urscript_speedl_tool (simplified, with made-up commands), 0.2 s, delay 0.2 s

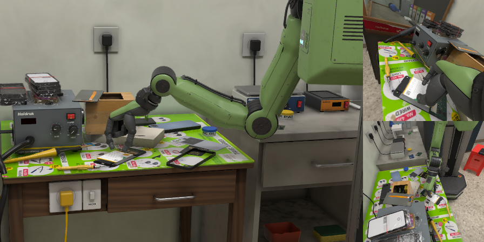R -156 492 1592, -10 98 -19, -86 1 50, 15, tips 15 26 123, 16 68 123, 6 45 63, -10 43 56. Camera 527, 1 25 97, 100 -3 0

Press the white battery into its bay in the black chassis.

speedl(in_tool([0.002, 0.002, 0.002, 0.00, 0.00, 0.00]), a=5)
rq_move(205)
set_thumb([-0.005, -0.025, 0.004])
set_index([-0.005, 0.021, 0.004])
set_middle([0.000, -0.003, 0.013])
set_ring([0.000, -0.002, 0.011])
